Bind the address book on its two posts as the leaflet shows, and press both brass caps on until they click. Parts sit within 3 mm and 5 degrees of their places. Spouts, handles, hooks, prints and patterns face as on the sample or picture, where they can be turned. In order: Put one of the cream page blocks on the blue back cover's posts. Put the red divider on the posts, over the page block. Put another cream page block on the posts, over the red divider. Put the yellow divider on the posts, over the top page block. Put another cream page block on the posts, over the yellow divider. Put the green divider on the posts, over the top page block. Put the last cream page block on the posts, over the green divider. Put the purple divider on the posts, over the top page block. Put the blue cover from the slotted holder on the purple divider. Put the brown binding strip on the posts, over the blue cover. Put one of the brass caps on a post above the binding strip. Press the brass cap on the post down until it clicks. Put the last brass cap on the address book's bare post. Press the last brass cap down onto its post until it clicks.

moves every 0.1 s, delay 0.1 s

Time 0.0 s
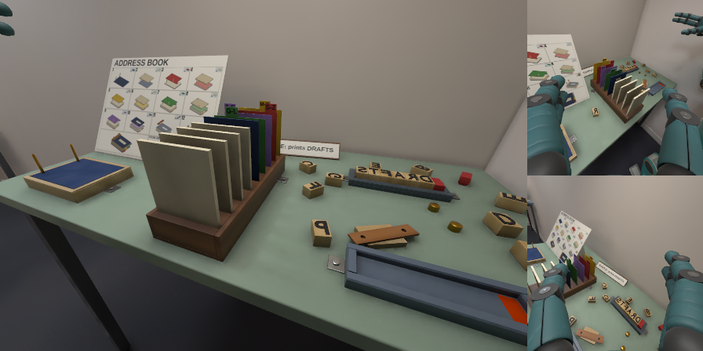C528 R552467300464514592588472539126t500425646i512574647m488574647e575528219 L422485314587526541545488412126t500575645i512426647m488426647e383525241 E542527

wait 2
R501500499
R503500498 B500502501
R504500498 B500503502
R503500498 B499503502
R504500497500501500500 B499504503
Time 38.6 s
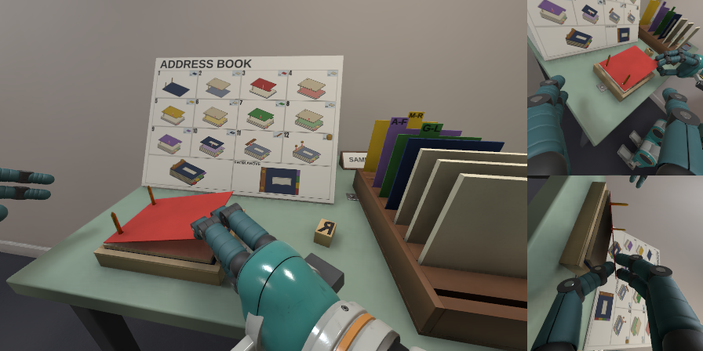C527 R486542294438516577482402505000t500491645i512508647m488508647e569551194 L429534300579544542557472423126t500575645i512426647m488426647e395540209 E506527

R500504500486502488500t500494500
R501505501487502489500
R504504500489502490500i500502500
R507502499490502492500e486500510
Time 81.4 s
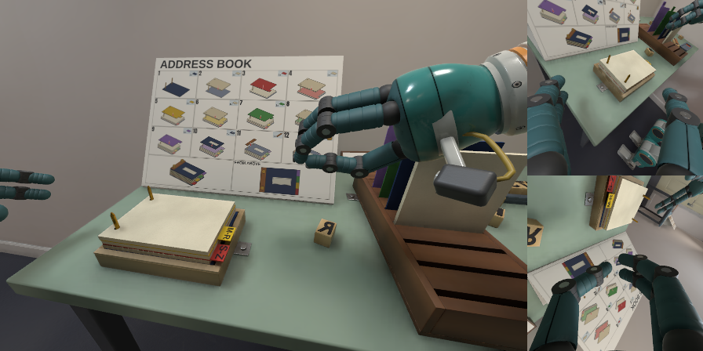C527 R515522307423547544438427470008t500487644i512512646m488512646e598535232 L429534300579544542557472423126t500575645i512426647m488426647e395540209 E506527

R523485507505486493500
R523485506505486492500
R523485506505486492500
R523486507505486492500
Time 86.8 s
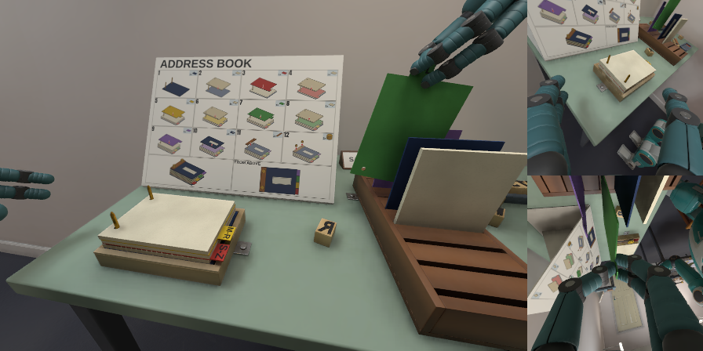C527 R549500323430571492494483402000t500494644i512506646m488506646e612489263 L429534300579544542557472423126t500575645i512426647m488426647e395540209 E506527

R470495511496508514500
R473499508496509513500
R475502504495509512500
R477504500493509511500
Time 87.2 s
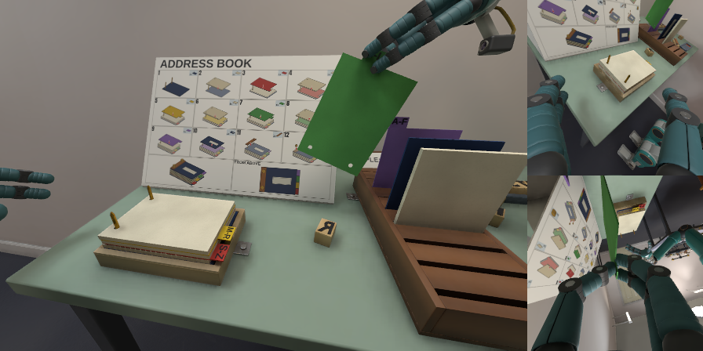C527 R536497328416555498487476404000t500494644i512506646m488506646e607496264 L429533300579544542557472423126t500575645i512426647m488426647e395540209 E506527

R477506497492510511500
R478508493491511511500
R479508490491510510500e502522483
R479508489491510510500e501521483
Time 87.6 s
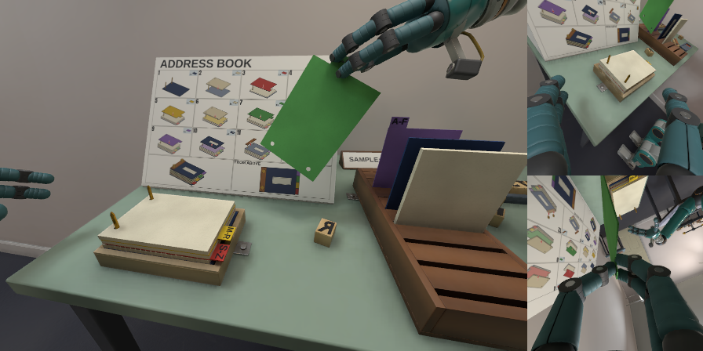C527 R527499328409542504479464409000t500494644i512506646m488506646e605506260 L429533300579544542557472423126t500575645i512426647m488426647e395540209 E506527

R478509489490510511500e499523482
R478511489489511511500
R479511490490511510500
R480511490490511510500
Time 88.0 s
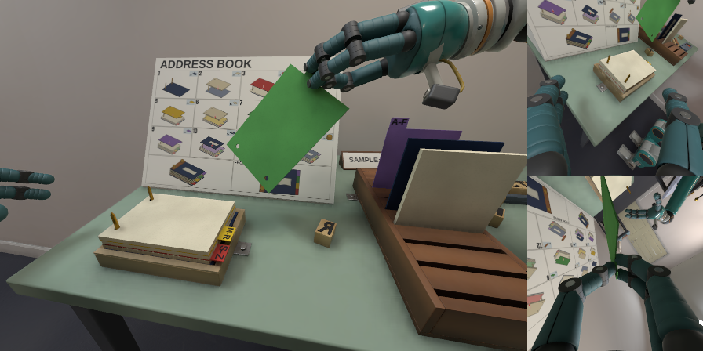C527 R517502323405529513473448419000t500494644i512506646m488506646e605515253 L429534300579544542557472423126t500575645i512426647m488426647e395540209 E506527

R480511490490511510500
R480512490489511510500
R481512489489511510500
R481512487489510510500
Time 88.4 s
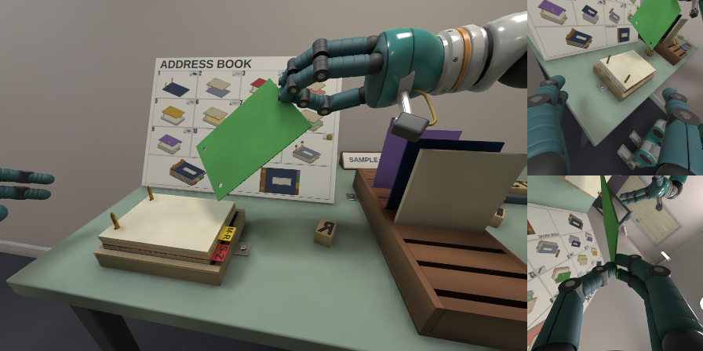C527 R508507319405516528469430436000t500494644i512506646m488506646e603524245 L429534300579544542557472423126t500575645i512426647m488426647e395540209 E506527

R481511487489510510500t500528481i500475485
R482511487489511510500
R482512487489511510500
R483512488489510510500
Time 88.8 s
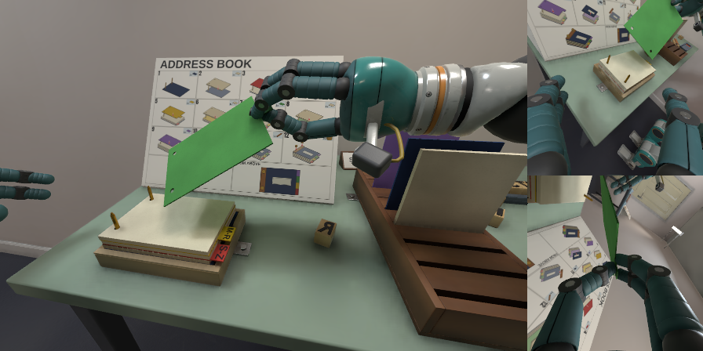C527 R500511314409508541472416453000t500494644i512506646m488506646e599532237 L429534300579544542557472423126t500575645i512426647m488426647e395540209 E506527

R483512490490510510500
R485511492490510509500
R487511493490510509500
R489512494490510508500
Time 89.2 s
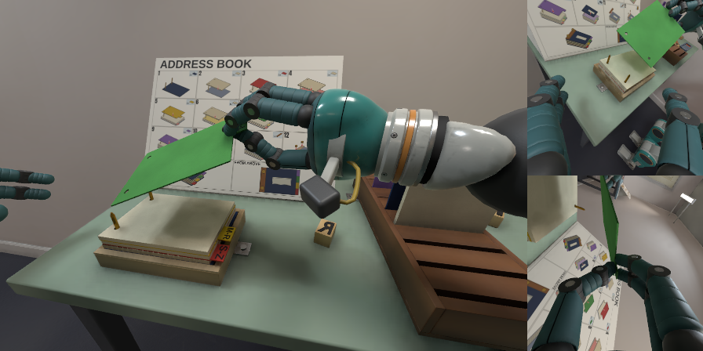C527 R493516310415502553479407471000t500494644i512506646m488506646e587544225 L429534300579544542557472423126t500575645i512426647m488426647e395540209 E506527

R491512495490509508500
R493513496492508507500
R495515497494506505500
R497516498496504503500
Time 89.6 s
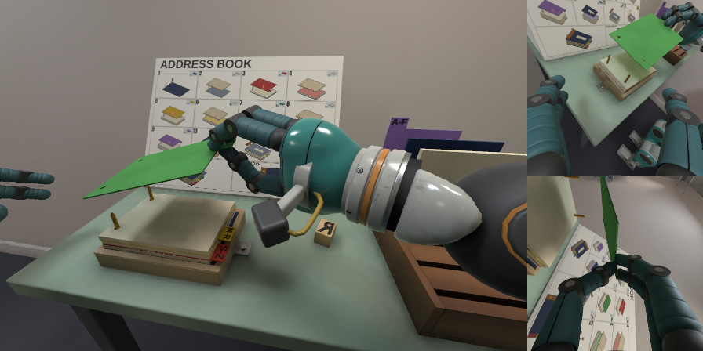C527 R489521308423501564488402487000t500494644i512506646m488506646e571551212 L429534300579544542557472423126t500575645i512426647m488426647e395540209 E506527

R499514499497502502500
R500510500
R500505500500500500500
hold
